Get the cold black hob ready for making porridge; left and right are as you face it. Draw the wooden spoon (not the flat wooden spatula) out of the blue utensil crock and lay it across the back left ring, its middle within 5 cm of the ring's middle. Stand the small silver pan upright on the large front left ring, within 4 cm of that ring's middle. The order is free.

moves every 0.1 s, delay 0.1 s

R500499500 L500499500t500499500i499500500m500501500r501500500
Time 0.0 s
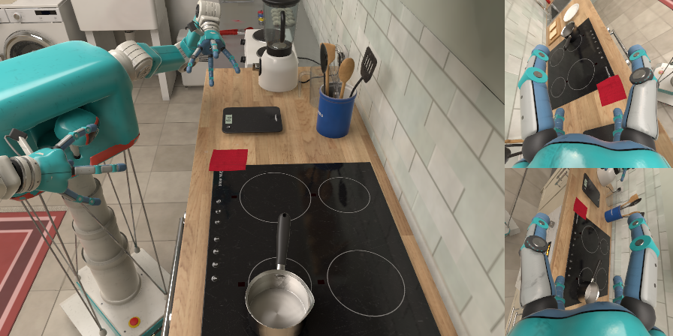C541 R422621392546549574589474461126t500427623i572500623m500572623r428500623e343644353 L470631516511550414402490482126t500573623i573500623m500427623r427500623e433659599

L501500498t500491500i491500500m500509500r509500500
R499499501 L504503494499501500500t500488500i488500500m500512500r512500500
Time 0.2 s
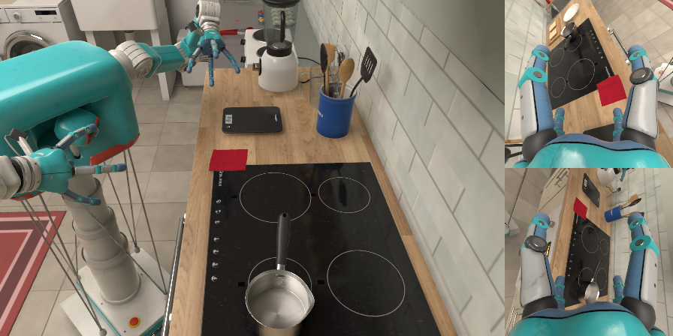C541 R422621392546549574589474461126t500427623i572500623m500572623r428500623e343644353 L470632516511550414402490482126t500572623i572500623m500428623r428500623e433659599

L508508486497503500500t500489500i489500500m500511500r511500500
L514513477495505500500t500492500i489500500m500511500r511500500
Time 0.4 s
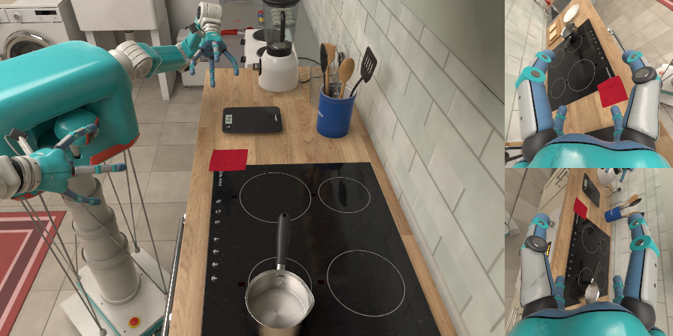C541 R421621392546549574589474461126t500427623i572500623m500572623r428500623e343644353 L472633514510549413402489483112t500563623i563500624m500437624r437500624e434659599

L519516469494506501500t500494500i489500500m500511500r511500500
L522519463494506501500t500495500i490500500m500510500r510500500e521503488
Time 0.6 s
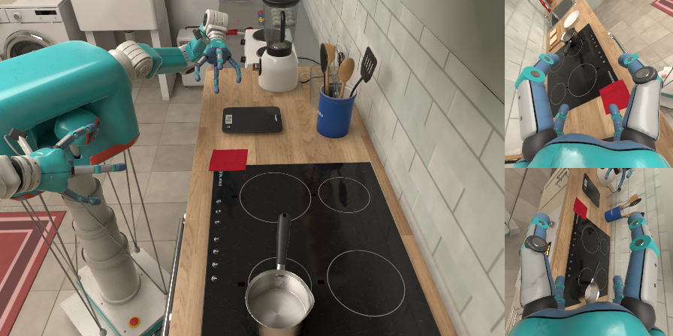C541 R421621392546549574589474461126t500427623i572500623m500572623r428500623e343644353 L475636508506545411401488488102t500558624i557500624m500443624r443500624e436661597

L523520460495506501500t500495500i496500500m500504500r504500500
L523519459496505501500t500494500i497500500m500503500r503500500
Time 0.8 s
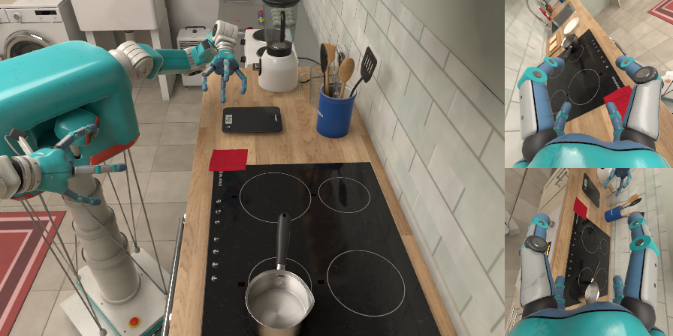C541 R422621392546549574589474461126t500427623i572500623m500572623r428500623e343644353 L480641499501542409401487493093t500555624i551500623m500449623r449500623e441661594

L523517457497504501500t500499500i493500500m500507500r507500500
L523515455499503501500t500489500i477500497m500523497r523500497
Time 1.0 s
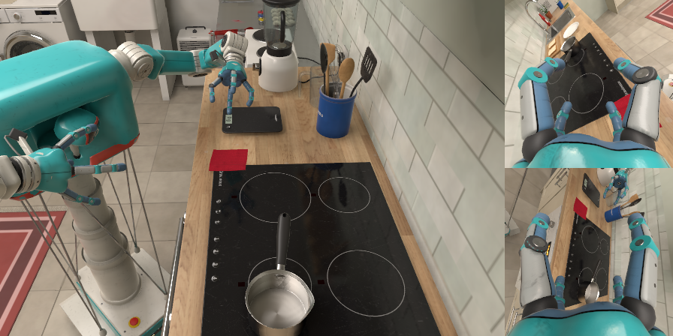C541 R421621392546549574589474461126t500427623i572500623m500572623r428500623e343644353 L485645490497539408401485497088t500552624i550500623m500450623r450500623e448661590

L522513454502502502500t500499500i499500500m500501500r501500500
L521511454504501503500t500499500i506500500m500494500r494500500
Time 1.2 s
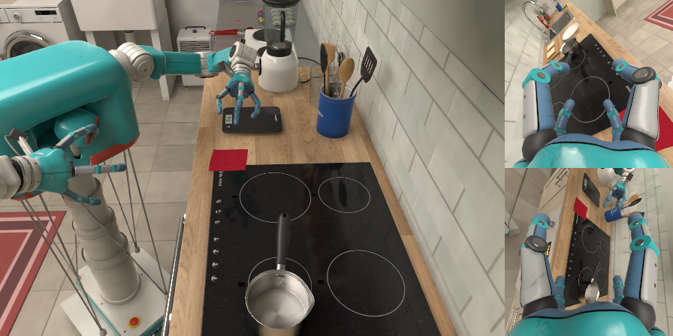C541 R422621392546549574589474461126t500427623i572500623m500572623r428500623e343644353 L491649479494539408401484499073t500548624i539500623m500461623r461500623e456660585

L521509453506500503500
L520507452507498502500
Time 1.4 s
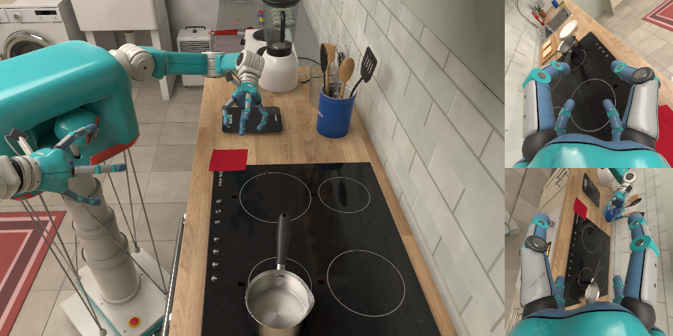C541 R421621392546549574589474461126t500427623i572500623m500572623r428500623e343644353 L495651469493542410402482500081t500549624i545500623m500455623r455500623e464657578

L518504451509497502500
L517503451511497503500
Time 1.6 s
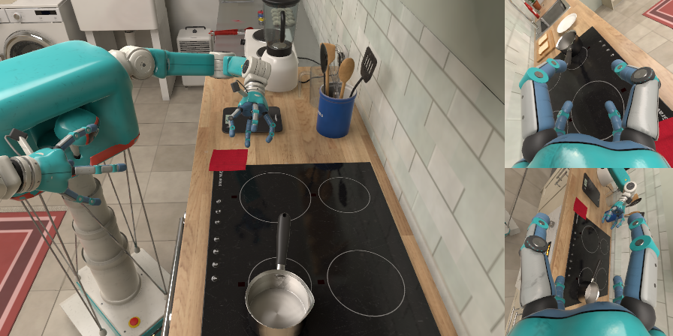C541 R422621392546549574589474461126t500427623i572500623m500572623r428500623e343644353 L500653459493547412402480497084t500549624i549500623m500451623r451500623e472653569

L517502451512496503500
L516501451513494502500
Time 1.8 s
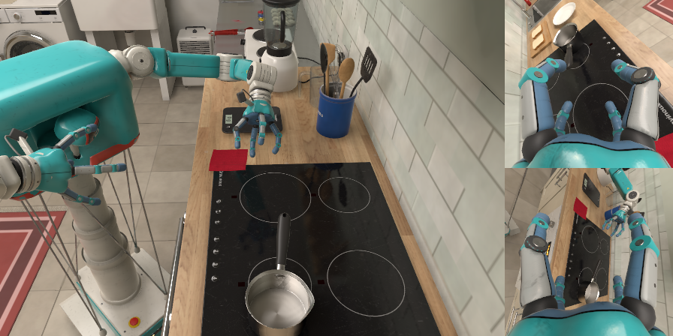C541 R422621392546549574589474461126t500427623i572500623m500572623r428500623e343644353 L504655448494555416403478493085t500549624i549500623m500451623r451500623e479650558

L514500450514493501500
L512500450515493501500
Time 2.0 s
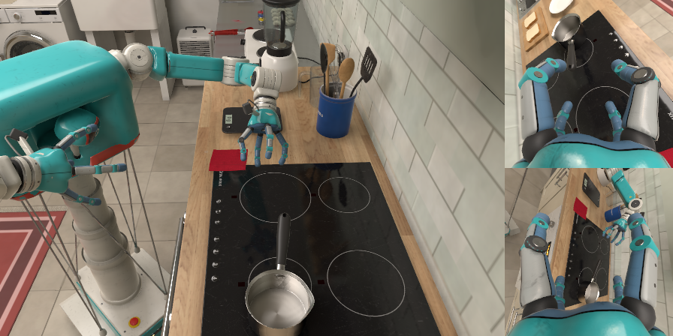C541 R422621392546549574589474461126t500427623i572500623m500572623r428500623e343644353 L508656437496563422404477486085t500549624i549500623m500451623r451500623e484648545

L511501451515493500500
L510502452515492498500
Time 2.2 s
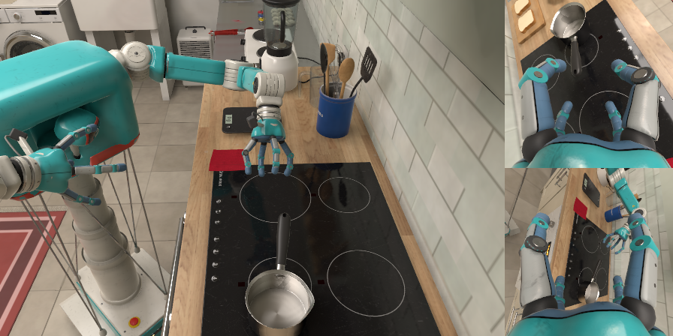C541 R422621392546549574589474461126t500427623i572500623m500572623r428500623e343644353 L511656426499571430405478479085t500549624i549500623m500451623r451500623e487644531

L508504451514491496500
L506507452513491495500
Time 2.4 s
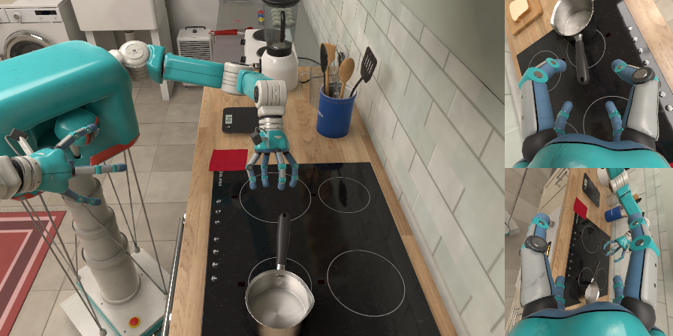C541 R422621392546549574589475461126t500427623i572500623m500572623r428500623e343644353 L513658416504578438406483471085t500549624i549500623m500451623r451500623e488640516

L504510456512491494500
L502511462509492493500
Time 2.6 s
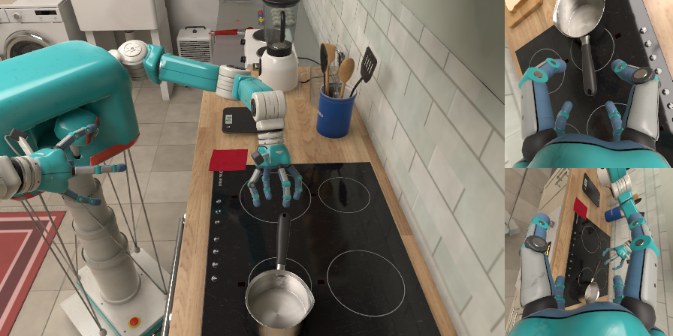C541 R422621392546549574589474461126t500427623i572500623m500572623r428500623e343644353 L515660406511584447407489464085t500549624i549500623m500451623r451500623e485636502

L501508472506493494500
R499498501 L500505482504495496500
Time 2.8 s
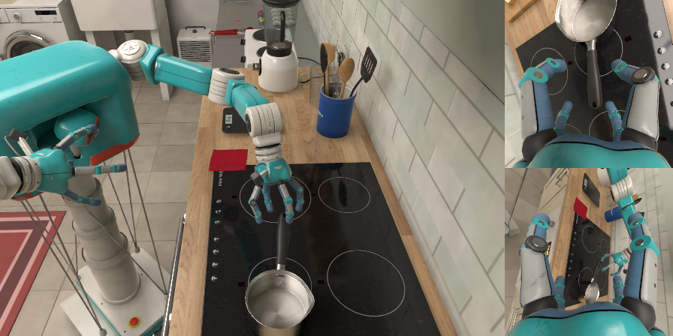C541 R422621392546549574589475461126t500427623i572500623m500572623r428500623e343644353 L516663398518586453409496458085t500549624i549500623m500451623r451500623e481633491

L500502491502498497500
hold
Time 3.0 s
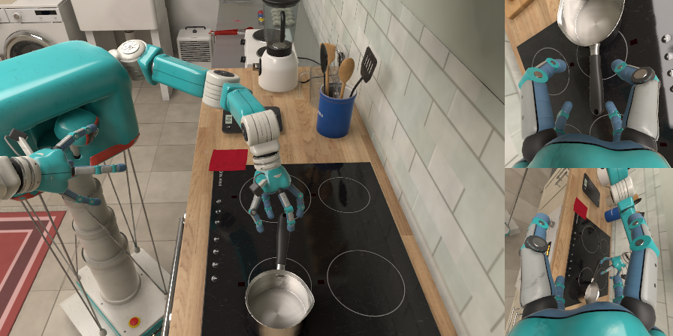C541 R422621392546549574589475461126t500427623i572500623m500572623r428500623e343644353 L516665395521587456411499455085t500549624i549500623m500451623r451500623e478631484

L499499500
L499499501
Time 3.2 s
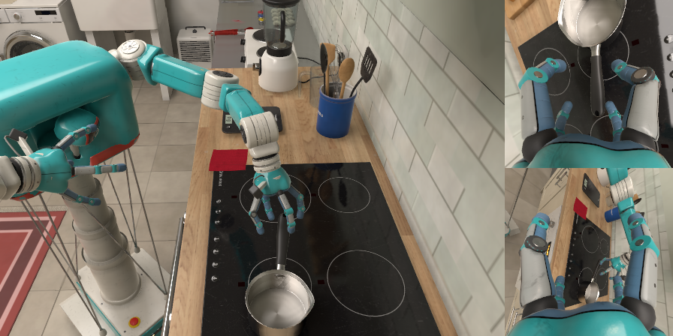C541 R422621392546549574589475461126t500427623i572500623m500572623r428500623e343644353 L516665394522587456410500455085t500549624i549500623m500451623r451500623e477631483

hold
hold
L499498501
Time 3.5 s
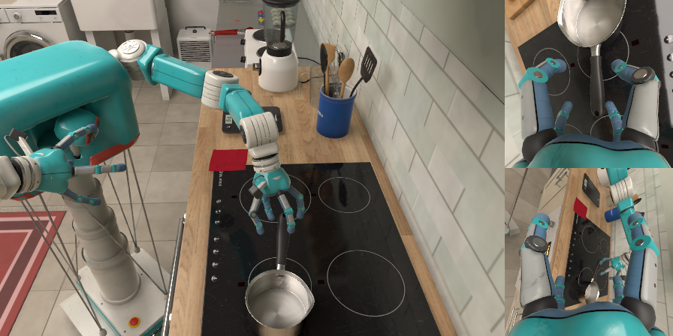C541 R422621392546549574589475461126t500427623i572500623m500572623r428500623e343644353 L516665394522587456411500455085t500549624i549500623m500451623r451500623e477631483

L499497502
hold
hold
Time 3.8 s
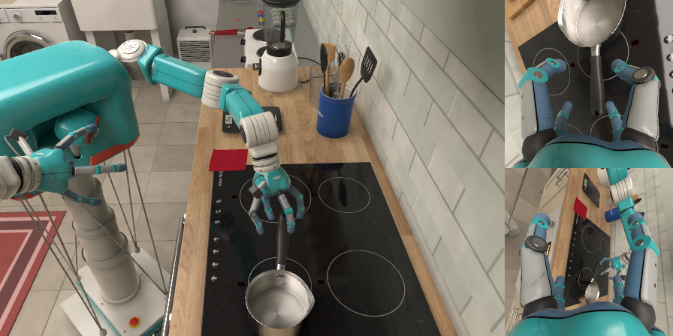C541 R422621392546549574589475461126t500427623i572500623m500572623r428500623e343644353 L516665394522587456411500455085t500549624i549500623m500451623r451500623e477631484

hold
L498502500500500501500t500495500i495500500m500505500r505500500
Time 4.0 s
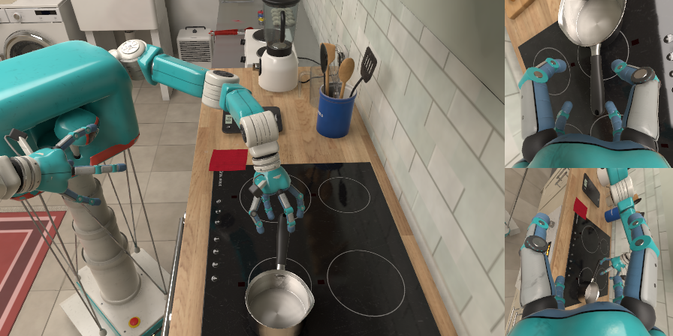C541 R422621392546549574589475461126t500427623i572500623m500572623r428500623e343644353 L516665395522587456411500455085t500549624i549500623m500451623r451500623e477631484

L499507500
L500514499500499502500i495500500m500505500r505500500
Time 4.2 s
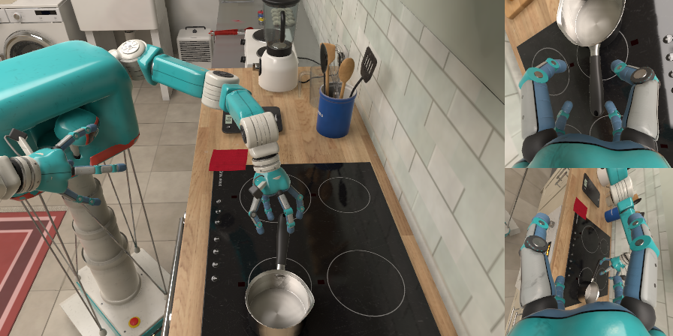C541 R422621392546549574589475461126t500427623i572500623m500572623r428500623e343644353 L516666394521587456411499455081t500547624i547500623m500453623r453500623e477631483

L500520498500499502500t500496499i495500500m500505500r505500500
L501525496499499502500t500496500i495500500m500505500r505500500
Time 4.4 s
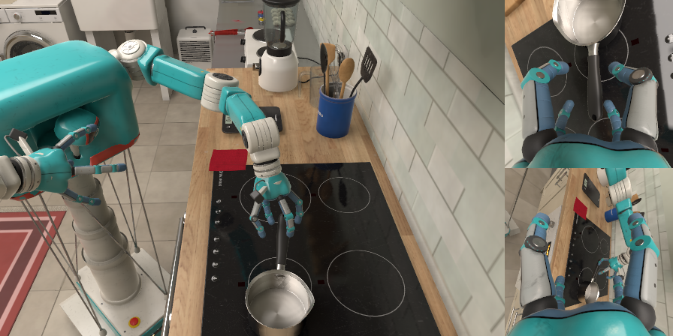C541 R422621392546549574589475461126t500427623i572500623m500572623r428500623e343644353 L516670394520588456411498455076t500545624i545500623m500455623r455500623e477633483

L503528495499499502500t500495500i495500500m500505500r505500500
L504527495500500502500t500495500i495500500m500505500r505500500
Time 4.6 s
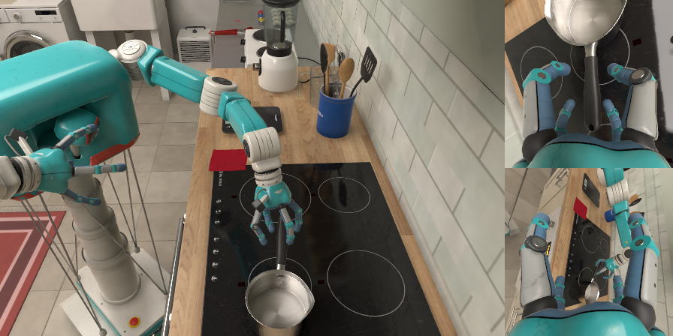C541 R422621392546549574589475461126t500427623i572500623m500572623r428500623e343644353 L517676393519588456411496454070t500542623i542500623m500458623r458500623e476635482

L504523494t500495500i495500500m500505500r505500500
L504517495t500495500i495500500m500505500r505500500
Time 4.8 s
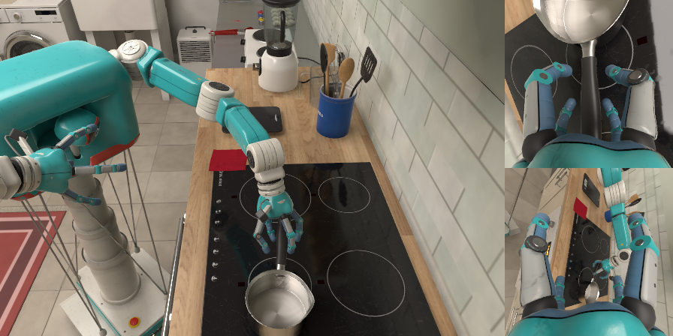C541 R422621392546549574589475461126t500427623i572500623m500572623r428500623e343644353 L518682392518588456411495454064t500539623i539500623m500461623r461500623e473637479

L503512497t500495500i495500500m500505500r505500500
L502508498t500494500i495500500m500505500r505500500
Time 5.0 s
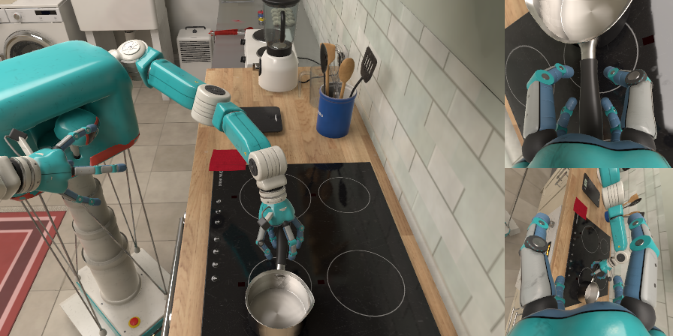C541 R422621392546549574589475461126t500427623i572500623m500572623r428500623e343644353 L519686391518588456411495454059t500536623i536500623m500464623r464500623e471638476

L500504499t500494500i495500500m500505500r505500500
L499500500t500494500i495500500m500505500r505500500
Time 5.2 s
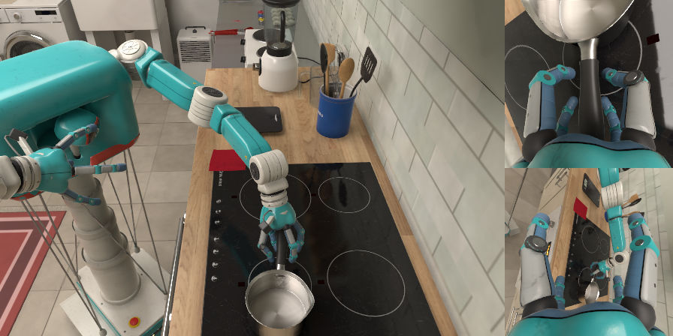C541 R422621392546549574589475461126t500427623i572500623m500572623r428500623e343644353 L519688390518588456411495454052t500532623i534500623m500466623r466500623e469638473

Lt500494500i495500500m500505500r505500500
Lt500494500i495500500m500505500r505500500
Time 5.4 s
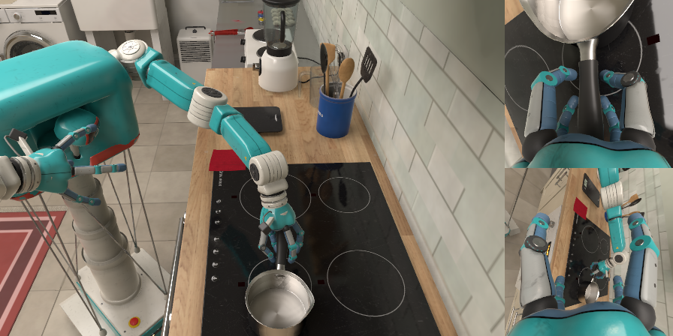C541 R422621392546549574589475461126t500427623i572500623m500572623r428500623e343644353 L519688390518588456411495454046t500529623i531500623m500469623r469500623e469639473

Lt500494500i495500500m500505500r505500500
Lt500494500i495500500m500505500r505500500
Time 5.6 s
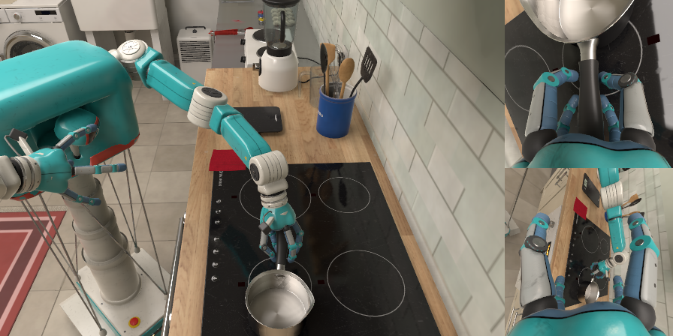C541 R422621392546549574589475461126t500427623i572500623m500572623r428500623e343644353 L519688390518588456411495454039t500525623i528500623m500472623r472500623e469638473

Lt500494500i495500500m500505500r505500500
Lt500494500i495500500m500505500r505500500
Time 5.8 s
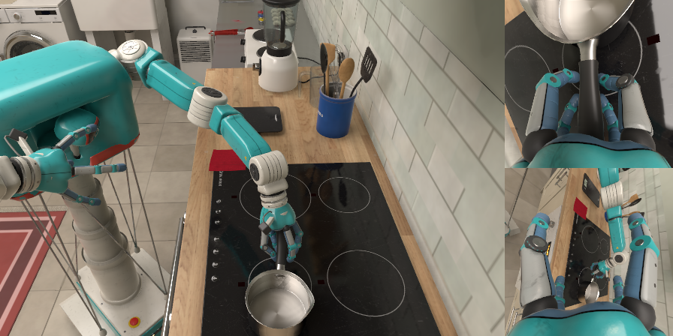C541 R422621392546549574589475461126t500427623i572500623m500572623r428500623e343644353 L519688390518588456411495454033t500522624i525500623m500475623r475500623e469638473

Lt500500499i494500500m500505500r506500500
Li499500500m500506500r506500500
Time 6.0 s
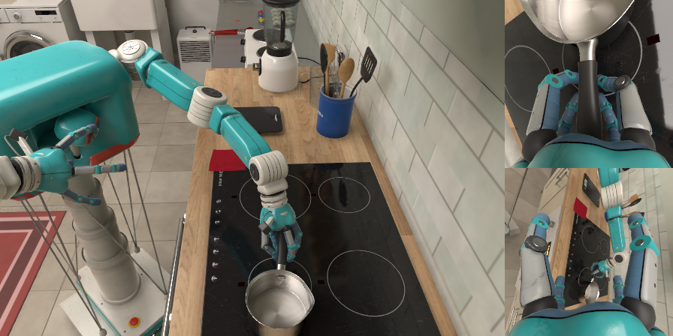C541 R422621392546549574589475461126t500427623i572500623m500572623r428500623e343644353 L519688390518588456411495454028t500519624i523500624m500477623r477500623e469638473

Lm500506500r506500500
Lt500501500m500506500r506500500
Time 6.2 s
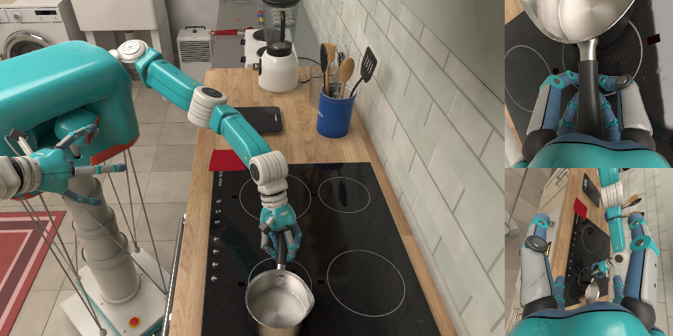C541 R422621392546549574589475461126t500427623i572500623m500572623r428500623e343644353 L519688390518588456411495454026t500520623i522500624m500481623r481500623e469638473

Lm500506499r506500499
Lm500506499r506500499
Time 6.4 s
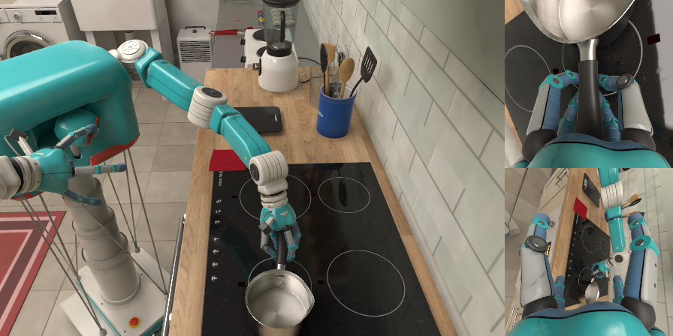C541 R422621392546549574589475461126t500427623i572500623m500572623r428500623e343644353 L519688390518588456411495454024t500521623i523500624m500484624r484500624e469638473

Lm500506500r506500500
hold
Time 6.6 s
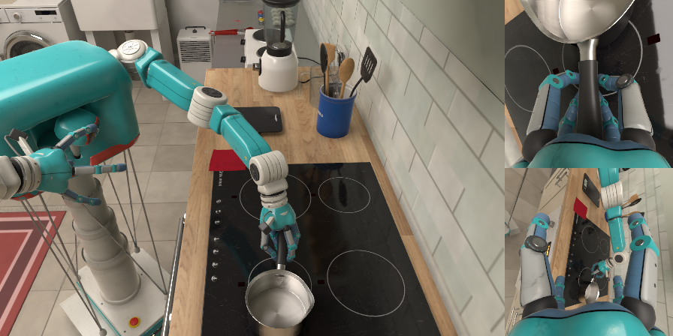C541 R422621392546549574589475461126t500427623i572500623m500572623r428500623e343644353 L519688390518588456411495454020t500521623i523500624m500487623r487500623e469638473

Lm500505500r505500500
Lm500506500r506500500
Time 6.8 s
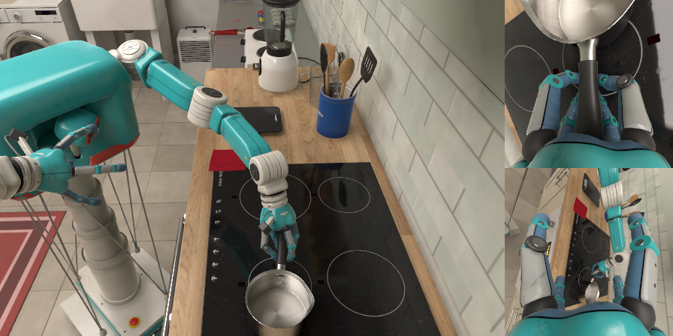C541 R422621392546549574589475461126t500427623i572500623m500572623r428500623e343644353 L519688390518588456411495454018t500521623i523500624m500490623r490500624e469638473

Lm500506500r506500500
L499497500m500506499r506500499
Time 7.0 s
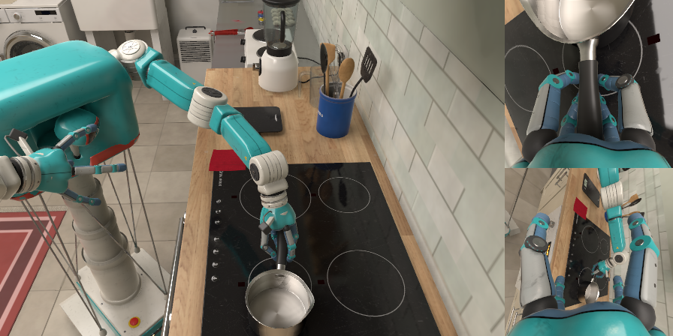C541 R422621392546549574589475461126t500427623i572500623m500572623r428500623e343644353 L519688390518588456411495454016t500521623i523500624m500492624r492500624e469638473

L499494500t500492497i487500495m500511493r512500493
L499489500t500486493i478500489m500520485r520500485
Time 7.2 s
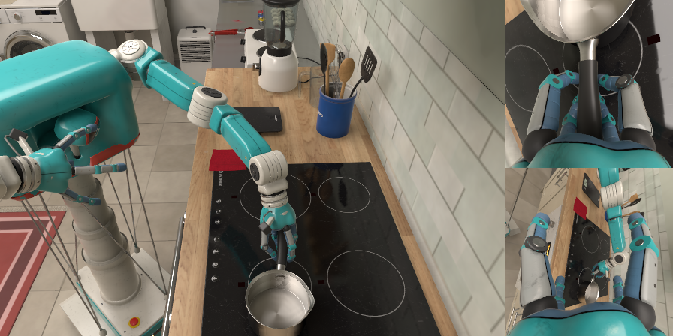C541 R422621392546549574589475461126t500427623i572500623m500572623r428500623e343644353 L519688390518588456411495454015t500521623i523500624m500493625r493500625e468638473

L500484501t500481490i471500483m500527477r527500477
L499480502
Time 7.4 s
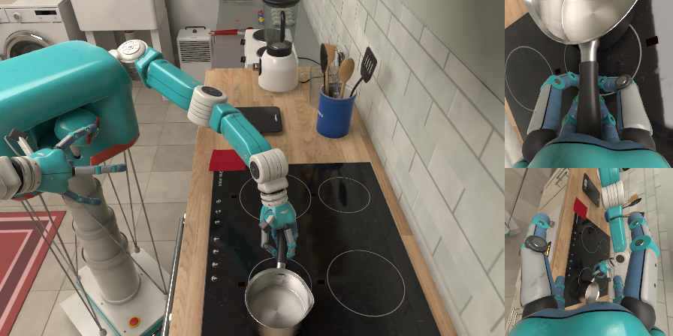C541 R422621392546549574589475461126t500427623i572500623m500572623r428500623e343644353 L519686390518588456411495454007t500515621i515500621m500494623r495500623e469638473

L499477501t500484491i476500484m500529475r529500475
L499478501t500483489i475500481m500532471r530500472
